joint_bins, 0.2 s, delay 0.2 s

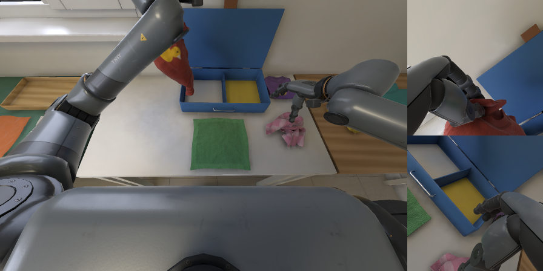R joints -42 92 30 144 63 -48 38, 437 -295 172, 0 0 -100, 96 27 0, 96, tips 17 -13 122, 29 106 123, 6 107 125, -18 107 121. L joints 54 37 -35 119 16 -95 56, 620 83 363, 43 1 -90, -90 -1 -43, 2, tips 15 -36 124, 24 -54 125, 6 -55 126, -13 -47 121. Torso joints 616. Base. Head 0 63. Camera 113 0 570, 45 0 -89, 0 -100 0

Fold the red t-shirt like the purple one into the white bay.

128 128 128 128 128 128 128 255 128 128 128 128 128 128 128 128 128 128 128 128 122 135 139 138 131 128 123 0 128 128 128 128 128 128 128 128 128 128 128 128 128 128 128 128 128 128
